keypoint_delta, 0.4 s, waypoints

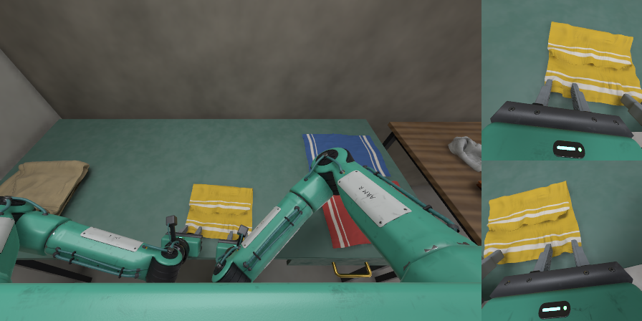R -7 672 226, 7 70 71, 100 0 -10, 40. L -168 672 247, 8 71 70, 99 0 -10, 39. Base. Head 0 50. Camera 1505, 0 77 64, 100 0 0

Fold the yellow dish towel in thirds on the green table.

R503515502 L497517502499499501499499501 B500500500 E500500
